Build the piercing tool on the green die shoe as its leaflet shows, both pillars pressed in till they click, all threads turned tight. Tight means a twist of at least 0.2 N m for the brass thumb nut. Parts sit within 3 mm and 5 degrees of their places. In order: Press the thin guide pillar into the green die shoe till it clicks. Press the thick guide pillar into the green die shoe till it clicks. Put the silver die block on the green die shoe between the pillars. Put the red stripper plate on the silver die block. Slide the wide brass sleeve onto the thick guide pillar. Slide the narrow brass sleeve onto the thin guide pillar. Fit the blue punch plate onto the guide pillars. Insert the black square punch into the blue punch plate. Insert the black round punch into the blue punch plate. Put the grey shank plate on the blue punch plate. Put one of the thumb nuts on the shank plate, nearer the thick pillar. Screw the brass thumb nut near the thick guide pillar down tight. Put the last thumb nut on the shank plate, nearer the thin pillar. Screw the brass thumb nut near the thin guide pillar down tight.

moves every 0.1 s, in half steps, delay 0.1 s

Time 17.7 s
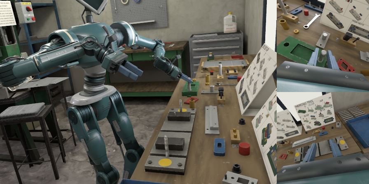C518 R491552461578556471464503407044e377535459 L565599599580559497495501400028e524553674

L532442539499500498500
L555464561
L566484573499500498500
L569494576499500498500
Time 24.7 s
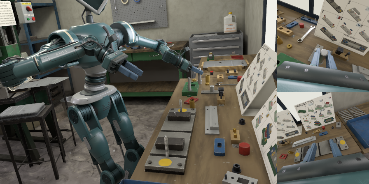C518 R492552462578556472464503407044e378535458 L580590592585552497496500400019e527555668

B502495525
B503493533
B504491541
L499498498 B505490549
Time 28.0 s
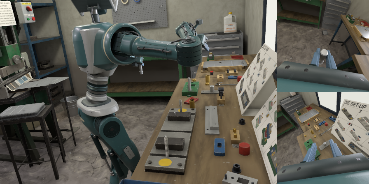C518 R577552566556556561573503431044e537535459 L491590697535552577591500458019e401556677

L567502444500530500500
L580504432502536499500
L587504426502538499500
L587504426500538500500
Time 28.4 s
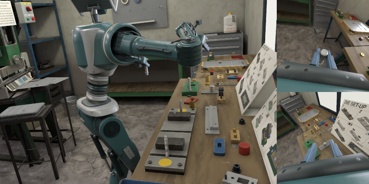C518 R577552566556556561573503431044e537535459 L506591684552552567579501439019e410563675

L587504424500540500500
L586506422500540500500
L584504422499540498500
L584504422500540500500
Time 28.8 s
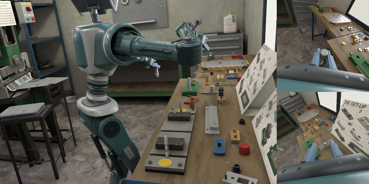C518 R577552566556556561573503431044e537535459 L525593669569553550558500419019e422568673

L584506422500540500500
L582506423500540500500
L582506423500540500500
L582504423502540499500
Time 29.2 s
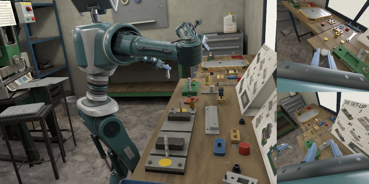C518 R577552566556556561573503431044e537535459 L543594652580553527532500405019e435569670

L582504423502538499500
L576506424500538500500
L565504436500532500500
L547504453500524500500
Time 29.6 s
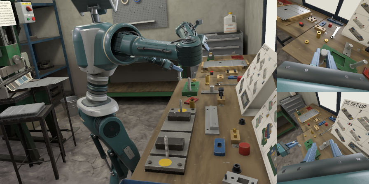C518 R577552566556556561573503431044e537535459 L561596636585553504505500400019e449567666

L528502473500514500500
L511500488500506500500
L503498497
hold
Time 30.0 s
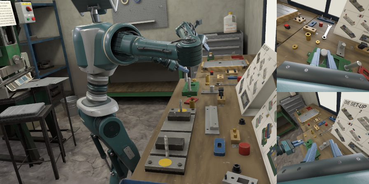C518 R577552566556556561573503431044e537535459 L566596631585553497496500400019e453566665

hold
hold
L512502507498500501500
L529504513
L543508519499500502500e532490487
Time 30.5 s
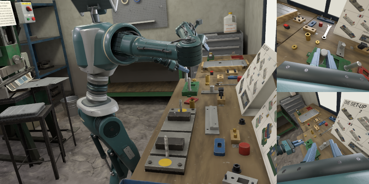C518 R577552566556556561573503431044e537535459 L568597632585553496496500400019e455565665

L550512521499500504500e537488483
L541514520499500502500
L526518511
L510518506
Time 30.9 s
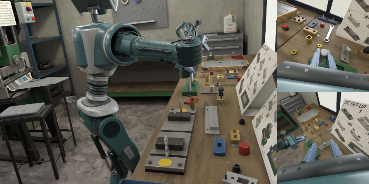C518 R577552566556556561573503431044e537535459 L577600636584555495496498400019e461563661

L502516501
hold
L500512500
L500512500499500502500
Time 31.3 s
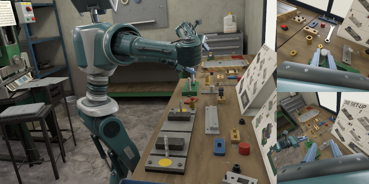C518 R577552566556556561573503431044e537535459 L578601636584554495496498400019e462563661

hold
hold
L498502501
L498496501
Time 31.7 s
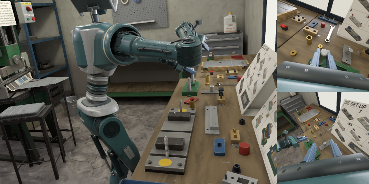C518 R577552566556556561573503431044e537535459 L578601637584554495495498400019e462563661

L499494498
L499494498
hold
hold
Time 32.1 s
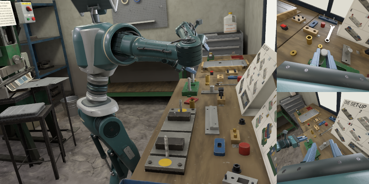C518 R577552566556556561573503431044e537535459 L578601636583555495496498400019e462563661

L500500500502500499500
L500504500
L500508500
L498510501
hold
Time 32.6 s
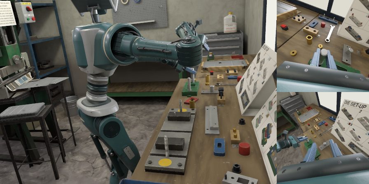C518 R577552566556556561573503431044e537535459 L578601636584555495495498400019e462563661

L498510501500500500500
L500510500
hold
L500508500
L500502500
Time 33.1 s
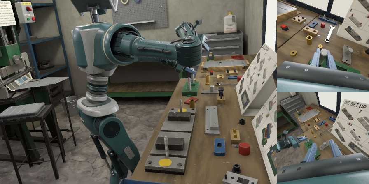C518 R577552566556556561573503431044e537535459 L578601636584554495495498400019e462563661

L500494500
hold
L502496499
L502506499
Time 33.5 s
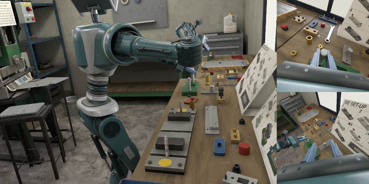C518 R577552566556556561573503431044e537535459 L578601637584554495496498400019e462563661

L501510498
L499510498
hold
L500510500
hold
L500508500
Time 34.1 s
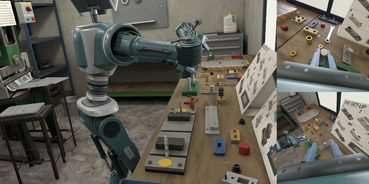C518 R577552566556556561573503431044e537535459 L578601636584554495495499400019e462563661

L500502500
L500496500
L496494501
L494492502
L496496501
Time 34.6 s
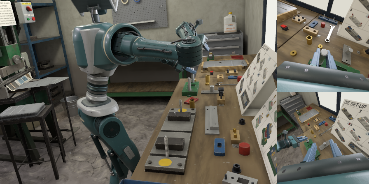C518 R577552566556556561573503431044e537535459 L578601637584554495495498400019e461563662

L498502501
L501508502
L500510500
L500510500
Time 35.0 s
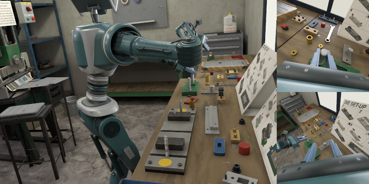C518 R577552566556556561573503431044e537535459 L578601637584554495495498400019e461563661

hold
hold
L498502501
L500496500
L502494499
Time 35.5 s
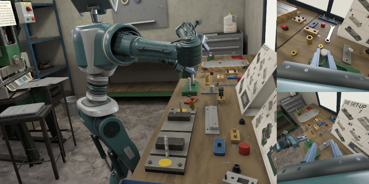C518 R577552566556556561573503431044e537535459 L578601637584554495495498400019e461563662

L504492499
L504496499
L502502499
L500508500
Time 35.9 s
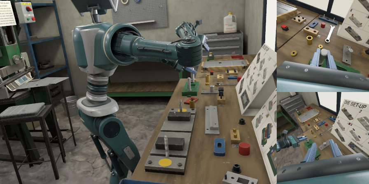C518 R577552566556556561573503431044e537535459 L578601637584554495495498400019e462562661

L500510500
hold
hold
hold
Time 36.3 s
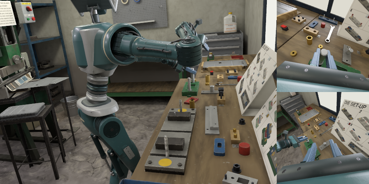C518 R577552566556556561573503431044e537535459 L578601637584554495495498400019e462563661

L500502500
L500496500
L498494499
L495492497
L495496497
